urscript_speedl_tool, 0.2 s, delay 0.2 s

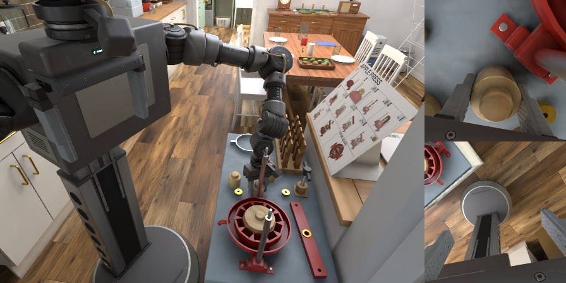R -139 186 279, 0 100 0, -53 0 -85, 110. L 188 719 654, 5 99 -12, -94 0 -35, 49. Base. Camera 1502, 1 60 80, 100 -1 0

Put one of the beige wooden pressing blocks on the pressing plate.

speedl(in_tool([0.000, 0.000, 0.000, 0.00, 0.00, 0.00]), a=5) # right
rq_move(0) # right
speedl(in_tool([0.009, -0.001, -0.058, 0.00, 0.00, 0.00]), a=5) # left
rq_move(164) # left
set_base([0.000, 0.000, 0.00])
